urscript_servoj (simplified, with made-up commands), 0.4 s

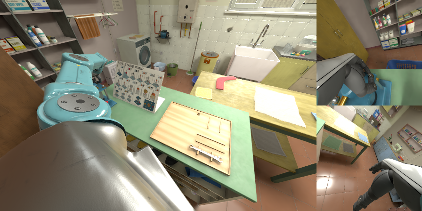R joints 94 102 -81 129 -110 70 -135, 371 -450 1142, 0 0 -100, 97 -24 0, 96, tips 15 -12 123, 21 106 124, 4 106 125. L joints 68 88 -95 34 75 -68 113, 131 884 1019, 11 20 -97, 88 -47 0, 3, tips 18 -34 107, 19 -60 109, 6 -43 74. Torso joints 398. Base. Head 53 45. Camera 90 65 1457, 43 57 -70, 80 -60 0
right: servoj([1.6388, 1.7789, -1.4208, 2.2553, -1.9162, 1.2160, -2.3590])
right: rq_move(0)
right: set_thumb([0.015, -0.012, 0.123])
right: set_index([0.021, 0.106, 0.124])
right: set_middle([0.004, 0.106, 0.125])
left: servoj([1.1790, 1.5392, -1.6662, 0.5963, 1.3126, -1.1904, 1.9714])
left: rq_move(247)
left: set_thumb([0.018, -0.034, 0.107])
left: set_index([0.019, -0.060, 0.109])
left: set_middle([0.006, -0.043, 0.074])
set_torso([0.398])
set_base([0.000, 0.000, 0.0000])
set_head([0.9220, 0.7791])

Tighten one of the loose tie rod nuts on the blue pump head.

right: servoj([1.6385, 1.7784, -1.4213, 2.2539, -1.9162, 1.2154, -2.3596])
left: servoj([1.1799, 1.5398, -1.6655, 0.5988, 1.3105, -1.1916, 1.9729])
left: rq_move(255)
left: set_thumb([0.021, -0.057, 0.090])
left: set_index([0.023, -0.035, 0.090])
left: set_middle([0.007, -0.043, 0.071])
set_base([0.000, 0.000, -0.0005])
